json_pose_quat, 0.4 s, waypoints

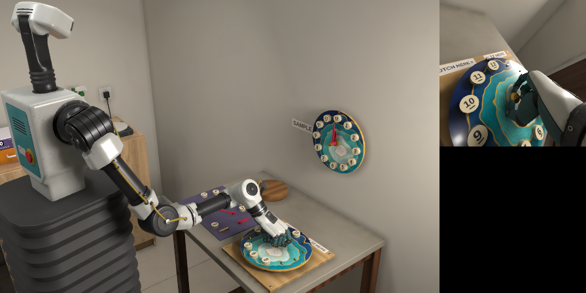R 467 -464 834, 1 1 -100, 24 -97 0, 7, tips 17 31 106, 20 62 108, 6 46 63, -10 43 56, -22 41 51. Base. Camera -479 -1153 1729, 65 64 -41, 69 -72 -4
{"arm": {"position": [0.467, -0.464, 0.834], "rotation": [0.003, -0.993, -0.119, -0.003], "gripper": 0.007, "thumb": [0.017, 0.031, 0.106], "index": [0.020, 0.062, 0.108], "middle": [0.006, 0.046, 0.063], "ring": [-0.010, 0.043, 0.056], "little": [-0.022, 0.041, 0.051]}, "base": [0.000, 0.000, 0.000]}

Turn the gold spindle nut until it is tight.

{"arm": {"position": [0.463, -0.465, 0.834], "rotation": [0.002, -0.989, -0.149, 0.003], "gripper": 0.018, "thumb": [0.016, 0.023, 0.108], "index": [0.019, 0.071, 0.108], "middle": [0.006, 0.045, 0.065], "ring": [-0.010, 0.042, 0.058], "little": [-0.022, 0.041, 0.053]}}
